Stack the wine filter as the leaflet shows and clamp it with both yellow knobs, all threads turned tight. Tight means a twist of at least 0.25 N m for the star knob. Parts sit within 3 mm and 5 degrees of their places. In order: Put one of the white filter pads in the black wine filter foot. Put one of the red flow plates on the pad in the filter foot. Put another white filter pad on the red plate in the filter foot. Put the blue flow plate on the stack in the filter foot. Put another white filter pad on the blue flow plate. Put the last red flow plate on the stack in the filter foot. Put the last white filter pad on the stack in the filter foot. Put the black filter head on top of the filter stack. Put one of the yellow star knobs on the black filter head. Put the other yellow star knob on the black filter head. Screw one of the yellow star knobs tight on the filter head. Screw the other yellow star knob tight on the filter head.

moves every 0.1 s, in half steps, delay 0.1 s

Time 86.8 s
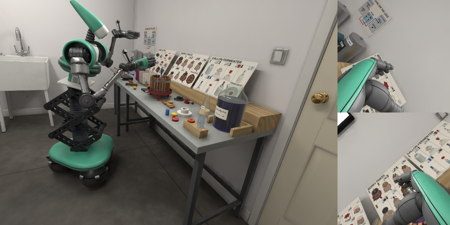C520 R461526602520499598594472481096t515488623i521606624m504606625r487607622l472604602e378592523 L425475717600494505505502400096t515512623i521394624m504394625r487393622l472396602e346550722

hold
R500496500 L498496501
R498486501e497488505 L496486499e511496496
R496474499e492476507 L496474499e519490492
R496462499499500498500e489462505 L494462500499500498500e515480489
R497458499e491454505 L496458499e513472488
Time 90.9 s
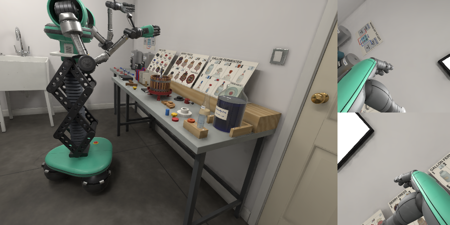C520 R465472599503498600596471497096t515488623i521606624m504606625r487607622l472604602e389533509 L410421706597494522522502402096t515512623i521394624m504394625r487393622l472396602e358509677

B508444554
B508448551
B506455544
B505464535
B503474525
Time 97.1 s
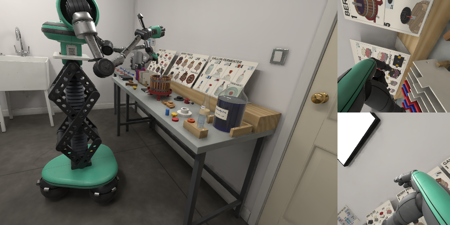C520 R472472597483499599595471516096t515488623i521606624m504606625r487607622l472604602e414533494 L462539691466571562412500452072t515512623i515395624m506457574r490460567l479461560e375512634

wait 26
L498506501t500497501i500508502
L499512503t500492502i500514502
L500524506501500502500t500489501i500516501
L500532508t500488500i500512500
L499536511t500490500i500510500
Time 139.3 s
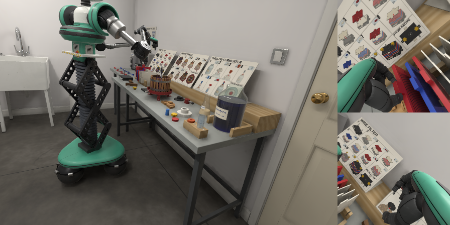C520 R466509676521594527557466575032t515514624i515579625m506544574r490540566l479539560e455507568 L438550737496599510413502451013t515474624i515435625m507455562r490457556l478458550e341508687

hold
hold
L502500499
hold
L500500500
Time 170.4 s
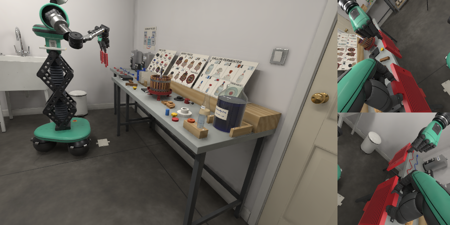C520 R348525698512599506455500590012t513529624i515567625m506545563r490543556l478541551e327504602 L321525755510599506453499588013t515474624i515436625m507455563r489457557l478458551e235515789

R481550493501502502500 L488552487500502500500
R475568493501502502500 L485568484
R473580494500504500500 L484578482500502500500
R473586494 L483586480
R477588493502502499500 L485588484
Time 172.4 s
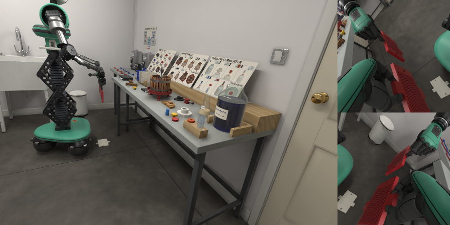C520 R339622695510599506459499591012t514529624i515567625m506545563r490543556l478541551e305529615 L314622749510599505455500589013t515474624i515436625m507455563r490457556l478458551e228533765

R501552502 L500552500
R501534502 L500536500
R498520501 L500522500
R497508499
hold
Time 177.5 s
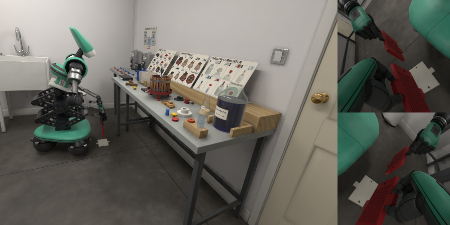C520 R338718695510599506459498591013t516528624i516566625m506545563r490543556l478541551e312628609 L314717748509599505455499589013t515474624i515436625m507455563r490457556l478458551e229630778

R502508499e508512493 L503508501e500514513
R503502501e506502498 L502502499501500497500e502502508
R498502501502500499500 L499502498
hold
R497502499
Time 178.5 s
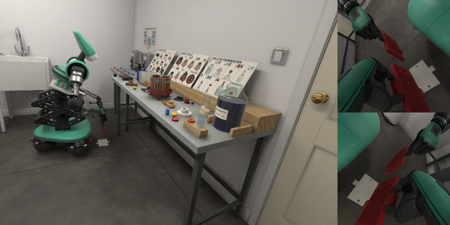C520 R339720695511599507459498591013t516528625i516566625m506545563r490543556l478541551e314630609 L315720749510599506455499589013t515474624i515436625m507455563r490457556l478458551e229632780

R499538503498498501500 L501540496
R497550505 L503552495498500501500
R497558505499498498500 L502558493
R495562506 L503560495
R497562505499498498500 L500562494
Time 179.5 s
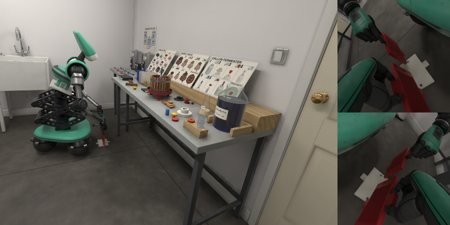C520 R338749697512599506456500590013t516528625i516566625m506545563r490543556l478541551e314640630 L315749746510599505455500589013t515474624i515436625m507455563r490457556l478458551e247641768

R496522501 L499522496
R498510501 L499510498
hold
hold
hold
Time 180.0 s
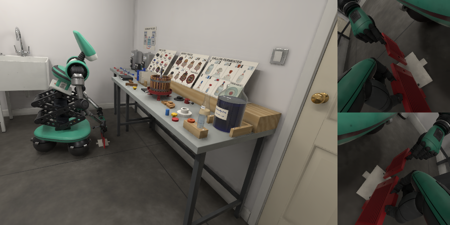C520 R338753697512599506456501590013t516528625i516566625m506545563r490543556l478541551e314641634 L316753746510599505455500589013t515474624i515436625m507455563r490457556l478458551e250641766

R500504500 L497502499
R501508502 L499506498
R501510504 L499510498
R501512502498500501500 L501510497
R501510504 L499508498
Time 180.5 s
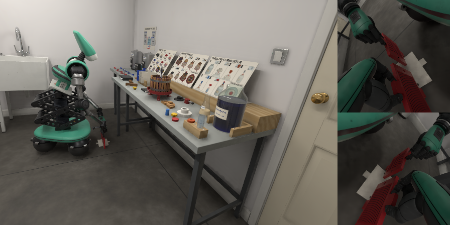C520 R339755698512599505456501590013t516528625i516566625m506545563r490543556l478541551e315641637 L315755745509599505455500589013t515474624i515436625m507455563r490457556l478458551e252642765

R503508501 L500506500t506463484
R499510496 L500506500502500499500
R497512497 L500506500
hold
Rt504537483i506465484
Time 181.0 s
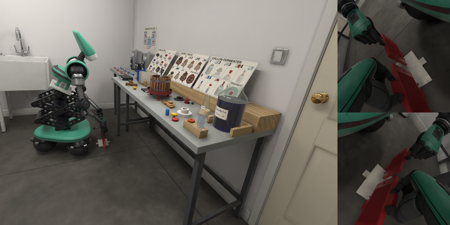C520 R339756698513599505456501590013t515528624i516566625m506545563r490543556l478541551e315641638 L316756745510599506455499589013t516474624i515436625m507455563r490457556l478458551e253642764

hold
hold
R496508495 L497502499
R496504495 L497500499
R499500496 L498498501
R501496497 L498496501
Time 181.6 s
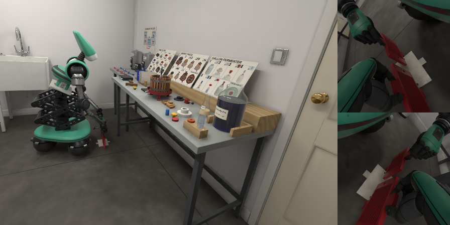C520 R339756698512599505456501590012t514528624i515566625m506545563r490543556l478541551e315641637 L315756745510599506455499589013t516474624i515436625m507455563r490457556l478458551e252642765

hold
R500496500
hold
Lt502463484
hold
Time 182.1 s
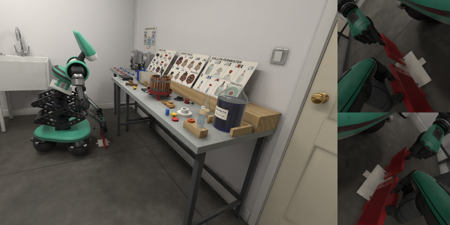C520 R339755698512599505456501590012t514528624i515566625m506545563r490543556l478541551e315641637 L315755745510599506455499589013t518474624i515436625m507455563r490457556l478458551e251642765

R501500497503500501500 L500498500498502501500
R501500496 L501498502497504499500
R501498496504500501500 L501500502499506498500
R501498496504500501500 L499500503500508500500
L499498503498508501500
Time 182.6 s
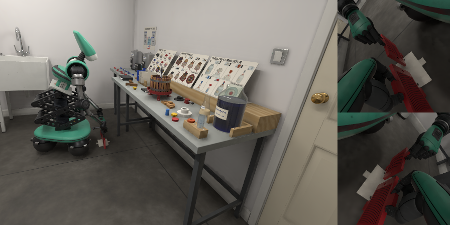C520 R339755697511599507456498590012t514528624i515566625m506545563r490543556l478541551e315641637 L315755746511599504459500591013t517474624i515436625m507455563r490457556l478458551e253642765

R500500500503500501500 L499498503497508499500t501463484
L502500499
R499498503 L503500497500502500500
R497498505 L503498495
R497500505 L502498493
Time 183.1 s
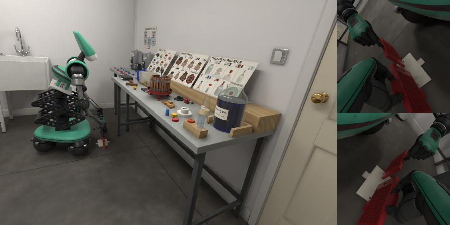C520 R339755698511599509456497590012t514528624i515566625m506545563r490543556l478541551e314641637 L316755746511599503462501593013t516474624i515436625m507455563r490457556l478458551e254641765

R497500505 L502500493
L503500495
R497500505 L501500496
L501500496
R499500503 L501502497
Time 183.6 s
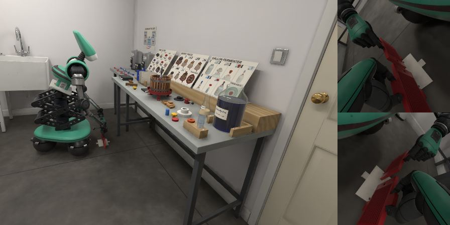C520 R338756699511599508456497590012t514528624i515567625m506545563r490543556l478541551e314641638 L316756744511599503462501593013t515474624i515436625m507455563r490457556l478458551e255642765

R498502501
L497502499
L497502499
hold
hold
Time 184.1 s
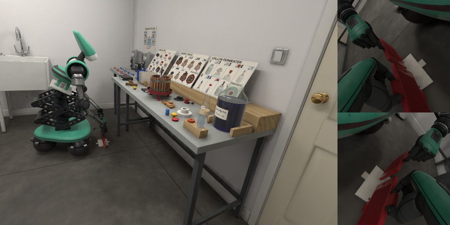C520 R338756699511599508456498590012t514529624i515567625m506545563r490543556l478541551e314641638 L317756744511599503462501593013t514473624i515436625m507455563r490457556l478458551e255642764

L498502501500498500500
L498502501500496500500
L497502499498494501500
R497500499 L500500500498494501500
R497494499 L500494500500496500500
R500488500 L500490500t507463485
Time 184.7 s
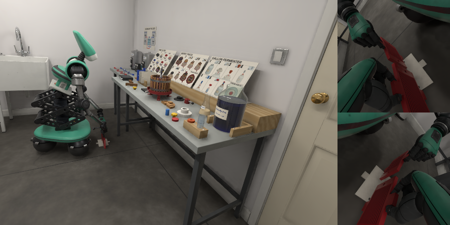C520 R338756699511599508456498590012t514529624i515567625m506545563r490543556l478541551e314641638 L316756744510599504459501591013t513473624i515436625m507455563r490457556l478458551e253642764

R501484502 L499486498
R500486500 L499484498
R499488498 L500486500
R500490500 L501490502
L500494500
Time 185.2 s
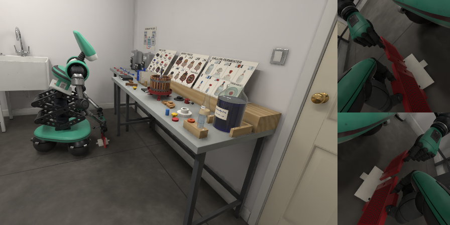C520 R338753699511599508456497590012t514529624i515567625m506545563r490543556l478541551e314641634 L316753744511599504458501591013t515474624i515436625m507455563r490457556l478458551e250641766

R500496500
hold
hold
hold
R498502501t506536485i507464483 L500502500
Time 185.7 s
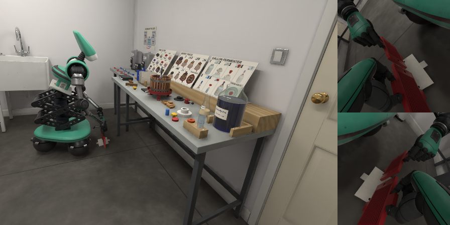C520 R338752699511599508456497590012t514529624i515567625m506545563r490543556l478541551e314641634 L316752744511599504458501591013t515474624i515436625m507455563r490457556l478458551e250641766

R498506501 L500506500
R500510500 L500508500
R500510500 L499510498
R500508500 L500508500
R501506497 L499506504
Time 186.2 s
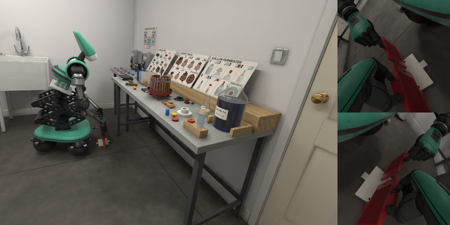C520 R338755699511599508456497590012t515529624i515567625m506545563r490543556l478541551e314641637 L316755744511599504458501591013t515474624i515436625m507455563r490457556l478458551e252642765

R504502492 L496502508
R505500490 L494500508
R503498489500498500500 L492498509497502499500
R501498489500494500500 L492498509497504499500
R497498490501490502500 L491498505500510500500
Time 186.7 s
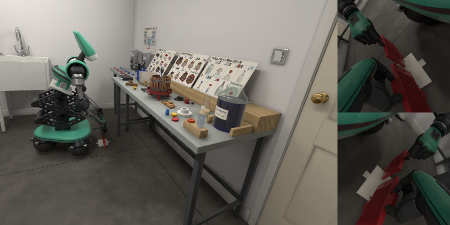C520 R339755697511599509455497589012t515528624i515567625m506545563r490543556l478541551e315641637 L315755746511599503459502591013t516474624i515436625m507455563r490457556l478458551e252641765

R496498493501486502500t503536484 L490498501500514500500
R494498495500484500500 L490498501498516501500
R494500495500488500500 L490500501498514501500
R495500497500494500500
hold
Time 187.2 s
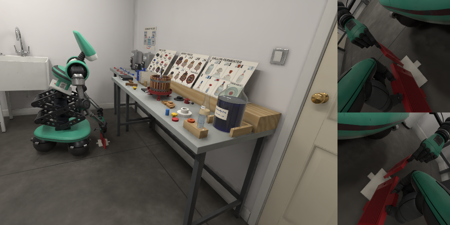C520 R338755695509599510445497584012t514529624i515567625m506545563r490543556l478541551e316641637 L312755746511599501470503595013t516474624i515436625m507455563r490457556l478458551e254641766

R500498500
hold
hold
R498498501 L501498497
R495500504 L505498496
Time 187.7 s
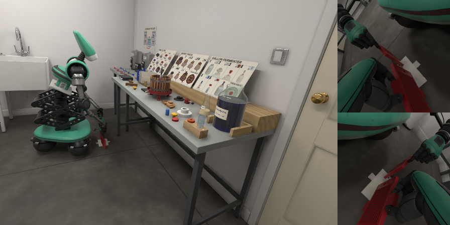C520 R338755695509599510445497584012t514529624i515567625m506545563r490543556l478541551e316641637 L313755746511599501470503595013t516474624i515436625m507455563r490457556l478458551e254641766

R494500506 L505498494
R494498506 L505500494
R495498506 L504500492
R496500508 L504498492
R497500509 L503498491
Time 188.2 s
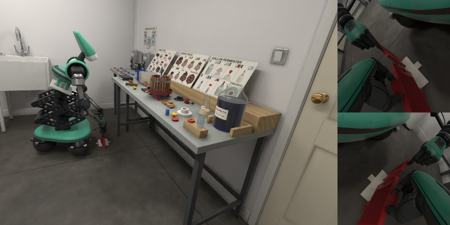C520 R336755697509599510445497584012t514529624i515567625m506545563r490543556l478541551e316641638 L314755745511599501470503595013t516474624i515436625m507455563r490457556l478458551e255641766

R496498508 L503498491
R496498508 L502500493
R498500507 L503500495
R499502504 L501502497
L501502497
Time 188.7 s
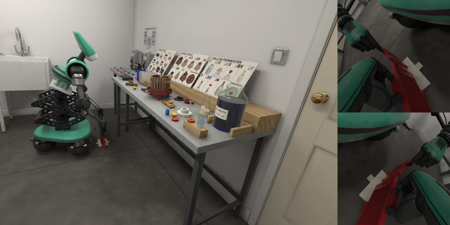C520 R336756698509599509445497584012t513529624i515567625m506545563r490543556l478541551e316641639 L315756743511599501470502595013t515474624i515436625m507455563r490457556l478458551e256642765

R498502501503498501500 L499502498
hold
hold
R498500501 L498500501
R498496501t507536484 L498496501
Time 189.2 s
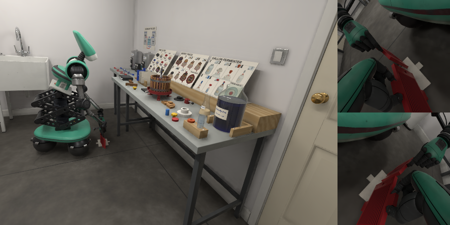C520 R336756698509599509445497583012t513529624i515567625m506545563r490543556l478541551e316641639 L315756743511599501470502595013t515474624i515436625m507455563r490457556l478458551e256642765

R499492503 L499490498
R499486503 L499486498
R500484500 L500484500
R500484500 L500484500
R500484500 L502484499
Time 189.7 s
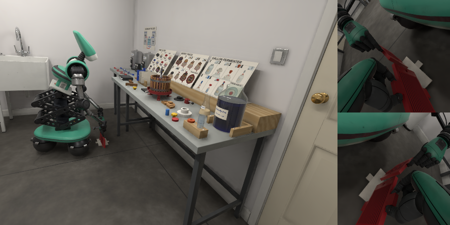C520 R336753698509599510444497583012t514529624i515567625m506545563r490543556l478541551e315641636 L314753743511599501470502595013t515474624i515436625m507455563r490457556l478458551e252641766

R500484500 L501484497
R500482500 L499482498
R498478501 L498480501
R498478501 L500478500
R500478500 L499476498
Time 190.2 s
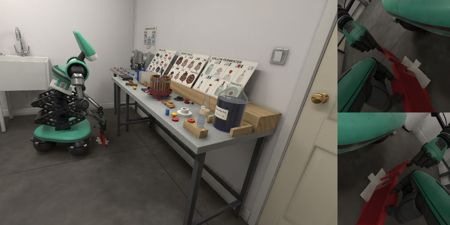C520 R336748698509599510444497583012t514529624i515567625m506545563r490543556l478541551e315640631 L315748743511599501470502595013t515474624i515436625m507455563r490457556l478458551e248640769

R500476500 L500476500
R500476500 L499476498
R500476500 L500476500
R500476500e506492479 L499478498
R500476500 L499478498
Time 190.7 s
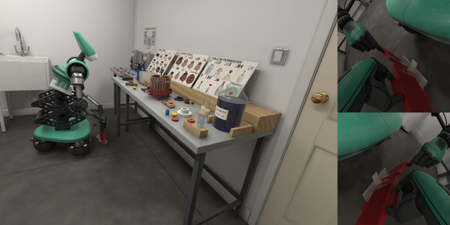C520 R335742698509599510444497583012t514529624i515567625m506545563r490543556l478541551e315638625 L315742743511599501470502595013t515474624i515436625m507455563r490457556l478458551e244639771

R500478500 L500476500
R500478500 L500476500
R500476500 L500478500
R500476500 L500478500
R500478500500502500500 L499476498
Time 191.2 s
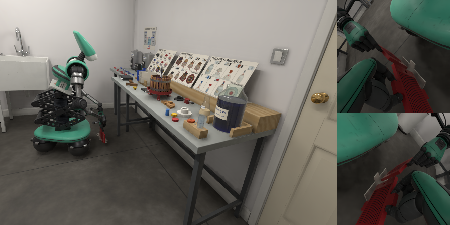C520 R336736698509599510444497583012t514529624i515567625m506545563r490543556l478541551e316636621 L315736743511599501470502595013t515474624i515436625m507455563r490457556l478458551e240638774

R500482500 L499480498
R500486500 L500486500
R500492500
hold
hold
